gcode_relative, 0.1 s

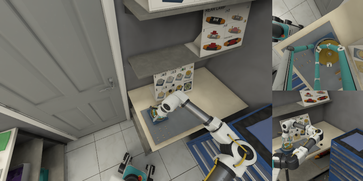R 534 2 102, 4 16 -99, 96 -27 0, 24, tips 0 -22 199, 15 6 198, -15 6 198. Base. Camera 185 22 919, 53 23 -82, 39 -92 0

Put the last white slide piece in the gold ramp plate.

G91 G1 X0.1 Y-0.2 Z-1.2 A0.0 B0.0 C0.0 S8.9
